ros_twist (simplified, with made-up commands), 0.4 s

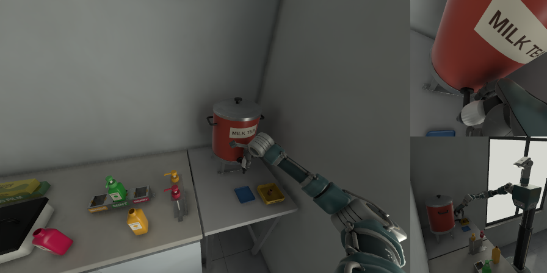R 568 -376 196, -1 0 -100, 89 -45 -1, 50, tips 15 14 124, 23 79 125, 6 80 125, -10 40 61, -21 40 56. Base. Camera 138 -30 724, 78 -22 -58, -28 -96 0

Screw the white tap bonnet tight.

twist: {linear: {x: 0.002, y: 0.003, z: 0.000}, angular: {x: 0.01, y: -0.01, z: 1.76}}
gripper: {position: 0.051}
thumb: {thumb_x: 0.000, thumb_y: 0.000, thumb_z: 0.000}
index: {index_x: 0.000, index_y: 0.000, index_z: 0.000}
middle: {middle_x: 0.000, middle_y: 0.000, middle_z: 0.000}
ring: {ring_x: 0.001, ring_y: 0.000, ring_z: 0.006}
little: {little_x: -0.002, little_y: 0.000, little_z: 0.002}
cmd_vel: {linear: {x: 0.000, y: 0.000}, angular: {z: 0.000}}
